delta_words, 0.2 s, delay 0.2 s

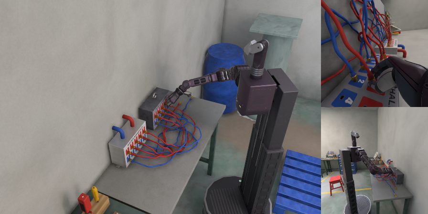R 18 1396 1792, -60 75 27, -40 2 -92, 10, tips 13 28 104, 22 49 106, 5 51 106, -8 37 47, -18 35 43. Base. Camera 1508, -2 62 78, 100 3 0

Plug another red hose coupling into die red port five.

R left 13 up 4 away 17 tipleft 1 close 10t508545466i492472485m498472482r500500500l500499501 B500500500
